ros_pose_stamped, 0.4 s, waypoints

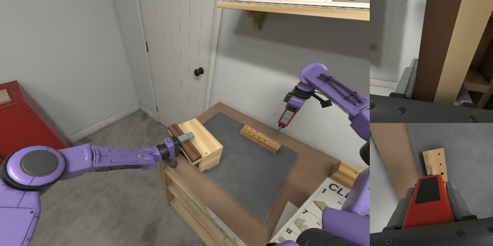R 503 -619 205, 0 1 -100, -49 87 1, 46. L 549 -166 145, 26 -97 0, 0 0 -100, 40. Base. Head -15 43. Camera 130 -23 656, 71 -19 -68, -27 -96 0
right_pose: {position: {x: 0.5032, y: -0.6192, z: 0.2052}, orientation: {x: -0.255, y: 0.967, z: 0.003, w: 0.000}}
right_gripper: {position: 0.0461}
left_pose: {position: {x: 0.5486, y: -0.1657, z: 0.1449}, orientation: {x: -0.093, y: 0.701, z: -0.701, w: 0.094}}
left_gripper: {position: 0.0401}
base: {forward: 0.0000, left: 0.0000, turn_left: 0.000}
head: {pan: -0.270, tilt: 0.750}

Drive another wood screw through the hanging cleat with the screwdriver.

right_pose: {position: {x: 0.5014, y: -0.6204, z: 0.1933}, orientation: {x: -0.260, y: 0.966, z: 0.004, w: 0.000}}
right_gripper: {position: 0.0364}
left_pose: {position: {x: 0.5487, y: -0.1659, z: 0.1446}, orientation: {x: -0.093, y: 0.701, z: -0.701, w: 0.094}}
left_gripper: {position: 0.0000}
